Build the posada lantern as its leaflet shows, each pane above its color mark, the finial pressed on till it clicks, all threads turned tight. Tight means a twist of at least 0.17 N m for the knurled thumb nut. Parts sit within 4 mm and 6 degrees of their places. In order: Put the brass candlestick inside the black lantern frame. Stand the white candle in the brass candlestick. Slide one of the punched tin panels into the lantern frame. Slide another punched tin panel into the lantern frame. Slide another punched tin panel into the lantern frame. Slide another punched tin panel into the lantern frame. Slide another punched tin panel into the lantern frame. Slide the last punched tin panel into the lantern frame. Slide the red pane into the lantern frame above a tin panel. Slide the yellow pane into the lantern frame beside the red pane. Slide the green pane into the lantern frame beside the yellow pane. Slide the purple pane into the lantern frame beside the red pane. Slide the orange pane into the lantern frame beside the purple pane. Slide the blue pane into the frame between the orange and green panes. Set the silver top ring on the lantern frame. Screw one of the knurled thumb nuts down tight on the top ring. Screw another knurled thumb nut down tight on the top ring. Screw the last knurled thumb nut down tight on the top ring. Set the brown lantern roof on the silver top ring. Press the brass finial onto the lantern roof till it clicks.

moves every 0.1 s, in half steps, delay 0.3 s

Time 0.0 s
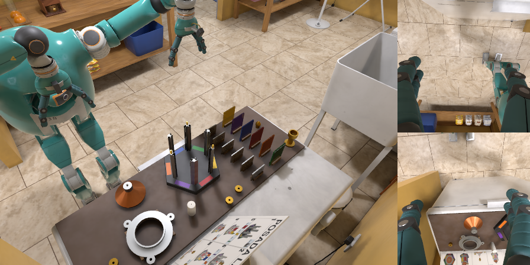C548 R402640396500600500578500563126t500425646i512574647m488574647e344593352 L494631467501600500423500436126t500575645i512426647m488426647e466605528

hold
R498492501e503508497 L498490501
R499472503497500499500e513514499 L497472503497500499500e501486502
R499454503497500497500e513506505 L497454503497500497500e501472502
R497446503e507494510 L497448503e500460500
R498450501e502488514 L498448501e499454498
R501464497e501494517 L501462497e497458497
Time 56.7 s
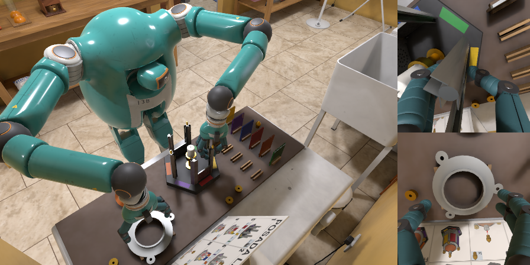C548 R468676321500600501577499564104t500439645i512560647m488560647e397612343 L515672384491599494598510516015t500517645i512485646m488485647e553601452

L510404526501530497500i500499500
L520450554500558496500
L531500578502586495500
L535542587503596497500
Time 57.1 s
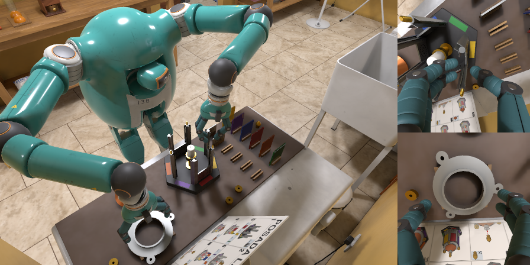C548 R468676321500600501577499564104t500439645i512560647m488560647e397612343 L516650387491600496599509505019t500519646i512483646m488482647e553590456

L533566582504592498500e539532557
L525588565504574498500
L517594547503552501500
L508578527501530502500
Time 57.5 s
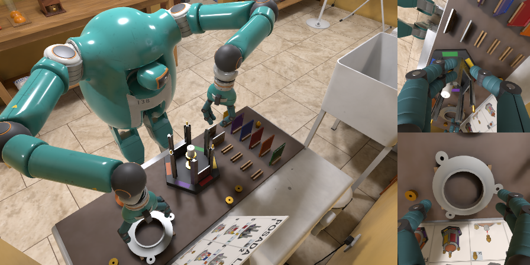C548 R468676321500600501577499564104t500439645i512560647m488560647e397613343 L523656404494600501582506443019t500519646i512482646m488482647e561594469

L503558512500514500500
L501530502
hold
L500500500
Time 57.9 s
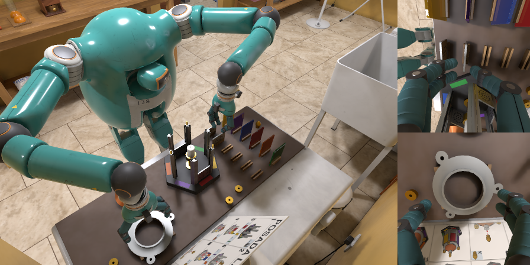C548 R468676321500600501577499564104t500439645i512560647m488560647e397613343 L525673411495600504564507423019t500519646i512482646m488482647e565603472

hold
L500504500
L500518500
L500532500
L500538500
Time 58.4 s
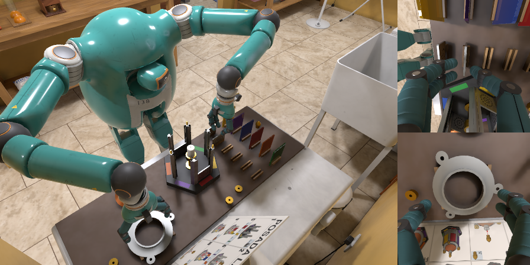C548 R468676321500600501577499564104t500439645i512560647m488560647e397613343 L525674411495600504564506423019t500519646i512482646m488482647e565603472

L498534501500502500500
L498520501
L500506500
hold
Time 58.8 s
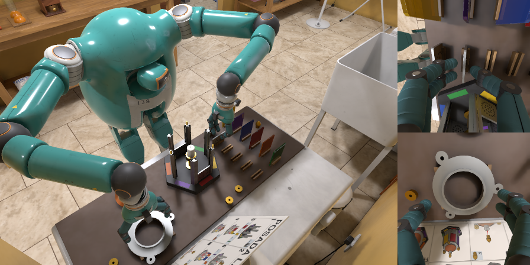C548 R468676321500600501577499564104t500439645i512560647m488560647e397613343 L525681411495600504564507423019t500519646i512482646m488482647e565607471

hold
Lt500495500i500504500m500505500
Lt500494500m500506500
Lt500494500i500505500
Lt500494500i500505500m500506500
Lt500494500i500505500m500506500
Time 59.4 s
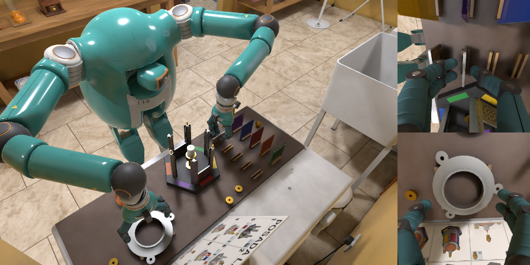C548 R468676321500600501577499564104t500439645i512560647m488560647e397613343 L525682411495600504563506423015t500517646i512484646m488484647e565608471

Lt500494500i500505500m500506500
Lt500495499i500505500m500506499
Lt500499499i500502500m500501499
Lt500488494i500508496m500510495
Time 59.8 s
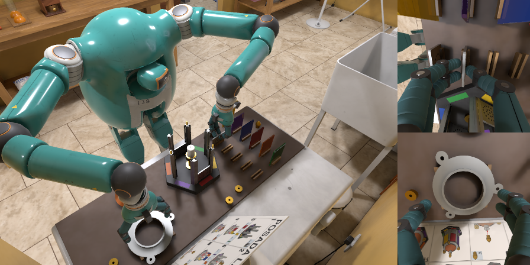C548 R468676321500600501577499564104t500439645i512560647m488560647e397613343 L525682411495600504563506423003t500510646i512489647m488490647e565608471

Lt500477486i500516491m500518490
L500498500t500469479i500523487m500525486
L500476500t500470480i500522488m500524487
L499450498t500471481
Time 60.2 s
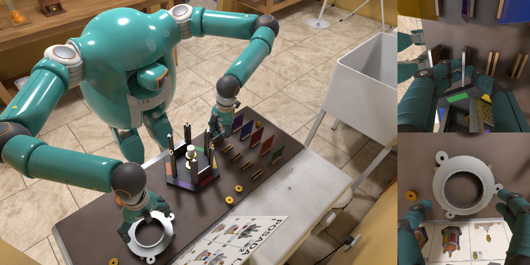C548 R468676321500600501577499564104t500439645i512560647m488560647e397613343 L525682411495600504563506423000t500508646i512491646m488492647e565608471

L496418495500502500500t500472482
L495398494502508499500e489442500
L491386484500516500500
L481386473500522500500
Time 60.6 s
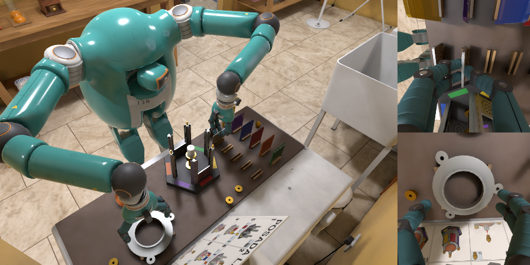C548 R468676321500600501577499564104t500439645i512560647m488560647e397613343 L525675411495600504563506423000t500507645i512492646m488492646e564603472

L470396459500536500500
L458406442499550498500
L446428425499562498500
L436454413500570500500
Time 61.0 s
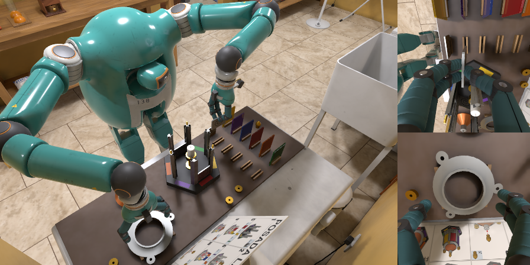C548 R468676321500600501577499564104t500439645i512560647m488560647e397612343 L522651407496600504552506415000t500507645i512492646m488492646e560591467

L433478405502570499500
L430496404499566498500
L431508406499558498500
L436512413500546500500
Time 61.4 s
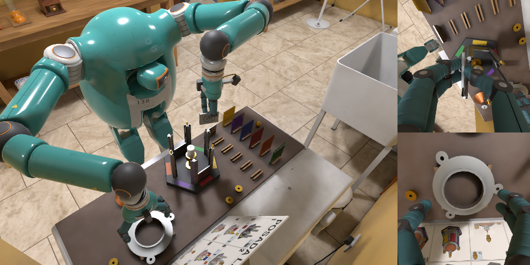C548 R468676321500600501577499564104t500439645i512560647m488560647e397612343 L510637390499600506507506400000t500507645i512492646m488492646e545588447

L451510430500530500500
L468508453497514499500
L485504476497504499500
hold
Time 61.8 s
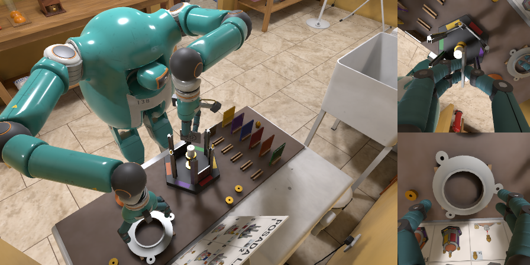C548 R468676321500600501577499564104t500439645i512560647m488560647e397612343 L496638370501600507469507405000t500507645i512492646m488492646e526591431

hold
L503500501498500501500
hold
L500500500
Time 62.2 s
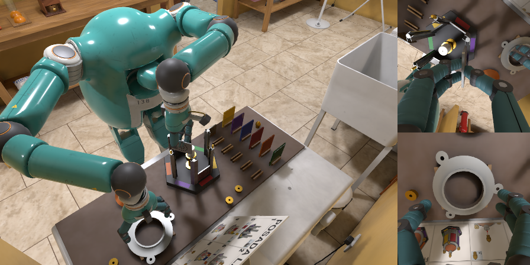C548 R468676321500600501577499564104t500439645i512560647m488560647e397612343 L493639366502600506465507407000t500507645i512492646m488492646e522591429

hold
hold
hold
L499500498
hold
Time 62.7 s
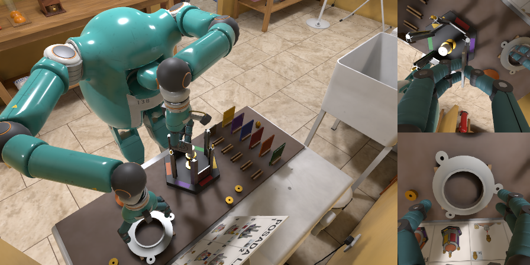C548 R468676321500600501577499564104t500439645i512560647m488560647e397612343 L493639366502600506465506407000t500507645i512492646m488492646e523591430

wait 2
L499516498504502498500
L498530496507504497500
L498532496
L499526498
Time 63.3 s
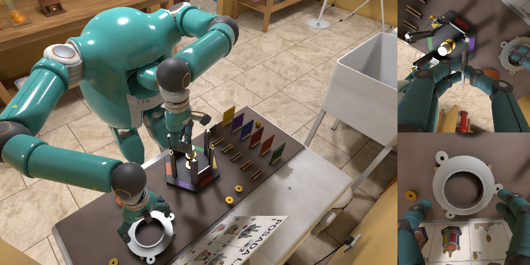C548 R468676321500600501577499564104t500439645i512560647m488560647e397612343 L493639366502600506465506407000t500507645i512492646m488492646e522592429

L500528500
L500534500
L500554500
L500574500
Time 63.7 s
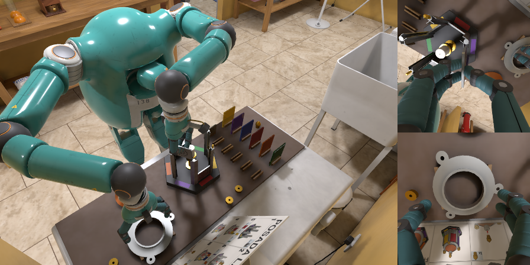C548 R468676321500600501577499564104t500439645i512560647m488560647e397612343 L493646365503600509463510407000t500507645i512492646m488492646e521595428

L500588500501500502500
L500588500
L501582502
L500568500
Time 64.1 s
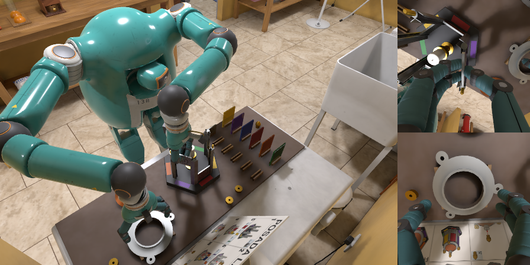C548 R468676321500600501577499564104t500439645i512560647m488560647e397612343 L493659365503600509463510407000t500507645i512492646m488492646e523603427

L498548501
L500530500
L500514500
L500504500t500473483i500523487m500524487
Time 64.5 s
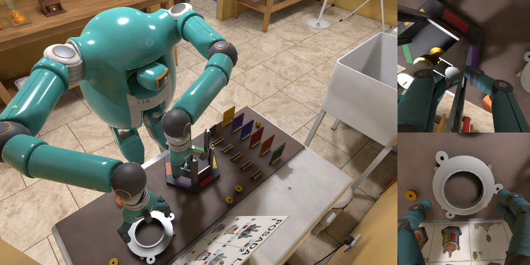C548 R468676321500600501577499564104t500439645i512560647m488560647e397612343 L493675365503599510463510407000t500507645i512492646m488492646e523611426

hold
hold
Lt500485493i500512495m500513495
L500498500t500499500i500500501m500501500
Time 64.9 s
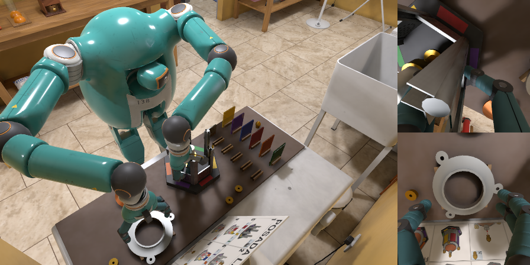C548 R468676321500600501577499564104t500439645i512560647m488560647e397612343 L493678365503600509463510407000t500507645i512492646m488493646e523612426

Lt500501500i500498500m500499500
L500498500t500502500i500497500m500497500
Lt500503499i500497499m500497499
L500494500t500508499i500492499m500492499
L500476500t500509500i500493500m500493500
L500452500i500495500
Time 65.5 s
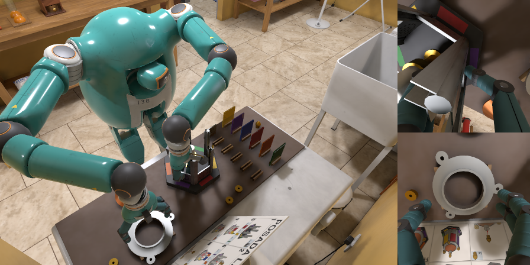C548 R468676321500600501577499564104t500439645i512560647m488560647e397612343 L493678365503600509463510407004t500510645i512489646m488489647e523612426

L500422500i500498501
L500400500
L502388504502504499500
L508392512500514500500
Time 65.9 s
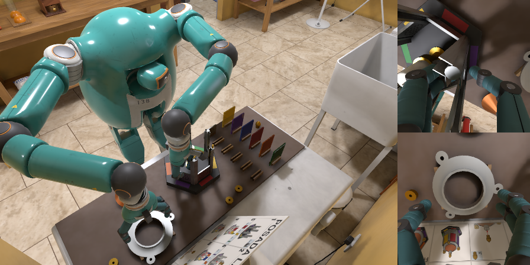C548 R468676321500600501577499564104t500439645i512560647m488560647e397612343 L493668365503600509463510407018t500518645i512483646m488483647e523606427

L518420540499544503500
L532454571498576505500
L540484589497592508500
L541502591498596505500
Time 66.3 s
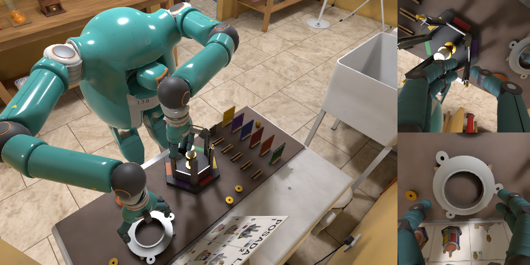C548 R467676321500600501577499564104t500439645i512560647m488560647e397612343 L494646369504600508450509414019t500519645i512482647m488483647e526594430

L539518592497598503500
L539526590499598503500
L541536591499596503500
L539544590498596501500e565528580
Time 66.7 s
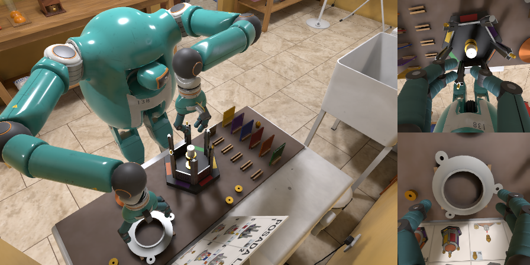C548 R468676321500600501577499564104t500439645i512560647m488560647e397612343 L503645388505600502406505467019t500519645i512482647m488483647e546595445

L539556590499596498500e558532584
L536564585499592498500e549538583
L530574572499578498500
L524582557501560497500
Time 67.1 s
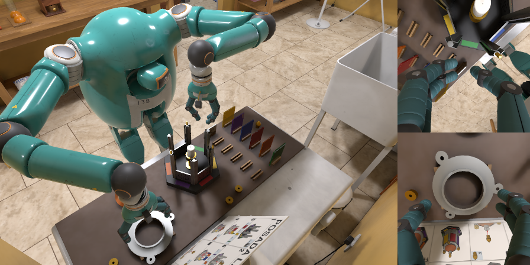C548 R468676321500600501577499564104t500439645i512560647m488560647e397613343 L511655408505600497408506538019t500519645i512482647m488483647e560602463

L516570535501538497500
L507550516499518498500
L502526504
hold
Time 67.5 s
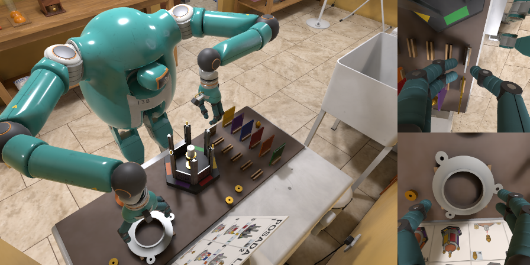C548 R468676321500600501577499564104t500439645i512560647m488560647e397613343 L517671420505600494434508575019t500519645i512482647m488483647e567611476

hold
hold
L498518501
L498534501501502502500
L498540501
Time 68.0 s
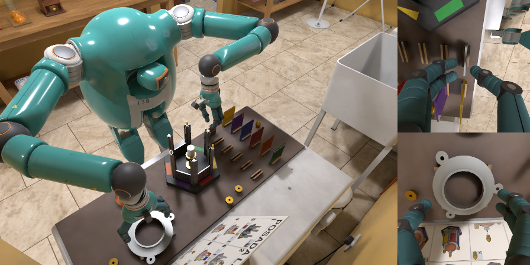C548 R468676321500600501577499564104t500439645i512560647m488560647e397612343 L517674421505600493436508576019t500519645i512482647m488483647e567613477

L500534500500502500500
L500520500
L500506500
hold
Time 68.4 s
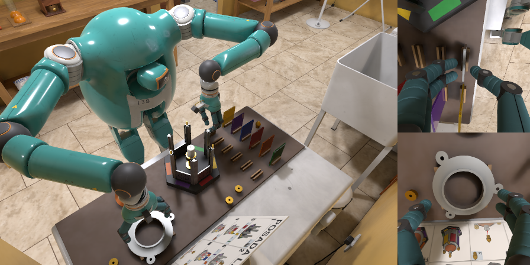C548 R468676321500600501577499564104t500439645i512560647m488560647e397613343 L516681421504600494437507577019t500519645i512482647m488483647e567618477

hold
Lt500495500i500505500m500505500
hold
Li500505500m500505500
Lt500495500i500505500m500505500
